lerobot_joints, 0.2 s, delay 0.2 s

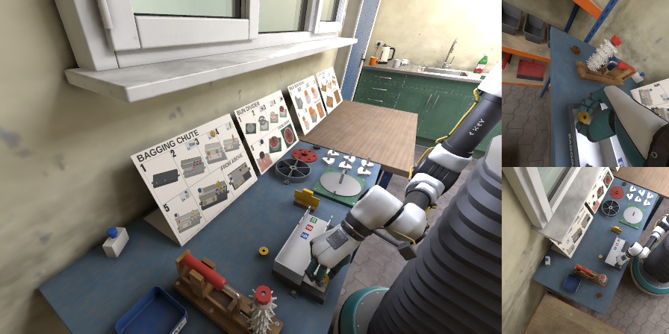R joints -3 9 102 -6 -65 26, 430 -310 52, 0 1 -100, 93 -37 0, 19, tips 17 32 124, 25 65 125, 6 67 125, -10 43 56, -22 42 51. Torso joints 451. Base. Camera 798 -217 586, -59 -59 -55, -73 69 4
{"j1.pos": -3.1, "j2.pos": 8.8, "j3.pos": 102.0, "j4.pos": -6.0, "j5.pos": -64.8, "j6.pos": 25.7, "grip.pos": 20, "thumb_x.pos": 16.9, "thumb_y.pos": 31.6, "thumb_z.pos": 124.0, "index_x.pos": 24.7, "index_y.pos": 64.5, "index_z.pos": 125.2, "middle_x.pos": 6.1, "middle_y.pos": 66.9, "middle_z.pos": 125.3, "ring_x.pos": -10.4, "ring_y.pos": 42.6, "ring_z.pos": 55.9, "little_x.pos": -22.0, "little_y.pos": 42.2, "little_z.pos": 50.9, "t1.pos": 451.4, "forward.pos": 0.0, "left.pos": 0.0, "turn_left.pos": 0.0}

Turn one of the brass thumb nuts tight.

{"j1.pos": -3.2, "j2.pos": 9.8, "j3.pos": 102.3, "j4.pos": -4.1, "j5.pos": -64.6, "j6.pos": 23.4, "grip.pos": 6, "thumb_x.pos": 15.9, "thumb_y.pos": 34.5, "thumb_z.pos": 123.0, "index_x.pos": 23.7, "index_y.pos": 62.5, "index_z.pos": 124.2, "middle_x.pos": 6.2, "middle_y.pos": 64.9, "middle_z.pos": 124.2, "ring_x.pos": -10.7, "ring_y.pos": 43.0, "ring_z.pos": 55.8, "little_x.pos": -21.3, "little_y.pos": 41.4, "little_z.pos": 51.1, "t1.pos": 451.5, "forward.pos": -0.1, "left.pos": -0.1, "turn_left.pos": 0.0}
